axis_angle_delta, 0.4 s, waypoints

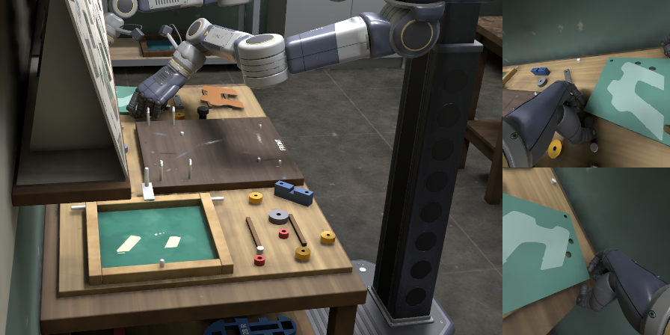R 714 -269 5, 7 -8 -99, 84 54 2, 15, tips 17 26 106, 17 68 108, 6 44 74, -10 41 66, -22 39 59. L 580 -78 8, 17 -24 -96, -84 -54 -1, 16, tips 17 -25 106, 17 -68 107, 6 -44 74, -10 -40 66, -21 -39 59. Base. Camera 730 1571 727, -22 -86 -46, -97 22 5

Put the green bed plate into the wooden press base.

right position: -0.4 0.8 -0.1; rotation: -0.33 0.91 0.26 0.1; gripper: 0.8; thumb: 0.1 0.3 0.0; index: 0.1 -0.7 0.0; middle: 0.0 0.0 0.0; ring: 0.0 0.0 0.0; little: 0.0 0.0 0.0
left position: 0.6 -0.6 -0.5; rotation: 0.80 -0.36 0.47 0.4; gripper: 0.9; thumb: 0.0 -0.5 0.0; index: 0.1 0.3 0.0; middle: 0.0 0.0 0.0; ring: 0.0 0.0 0.0; little: 0.0 0.0 0.1
base: 0.0 0.0 0.0
